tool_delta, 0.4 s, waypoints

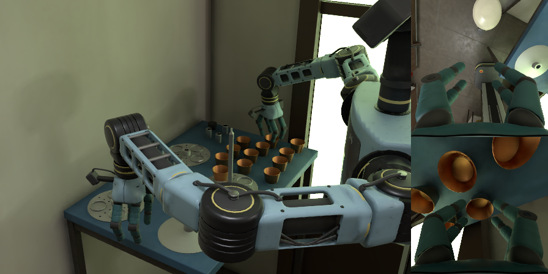R 242 774 1573, 11 99 8, -51 -1 86, 45, tips 19 -30 131, 19 31 131, -19 31 131, -19 -31 131. L -150 622 822, 0 100 0, 19 0 98, 49, tips 19 33 131, 19 -32 131, -19 -32 131, -19 32 131. Base. Camera 825, 0 45 89, 100 0 0

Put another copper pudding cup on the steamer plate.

R502500517500500500474t500511498i500484497m500484497r500516497 L500500500500500500500t500499500i500500500m500500500r500500500 B500500500
